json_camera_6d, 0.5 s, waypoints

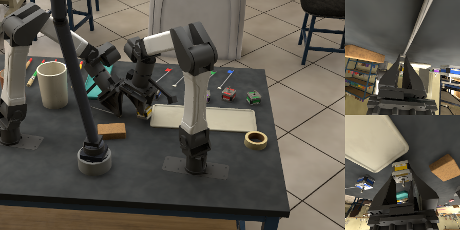R -92 -20 1784, -26 70 66, -49 50 -72, 42. L -187 -7 1821, 60 79 11, 49 -48 73, 13. Camera 1050, 3 -82 -57
{"right": {"position": [-0.092, -0.020, 1.784], "rotation": [0.835, 0.507, -0.215, -0.488, 0.498, -0.717], "gripper": 0.042}, "left": {"position": [-0.187, -0.007, 1.821], "rotation": [-0.631, 0.381, 0.676, 0.492, -0.477, 0.729], "gripper": 0.013}}

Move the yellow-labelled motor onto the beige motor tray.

{"right": {"position": [-0.094, -0.013, 1.778], "rotation": [0.829, 0.529, -0.179, -0.468, 0.482, -0.741], "gripper": 0.032}, "left": {"position": [-0.187, -0.019, 1.818], "rotation": [-0.594, 0.440, 0.673, 0.465, -0.496, 0.734], "gripper": 0.010}}
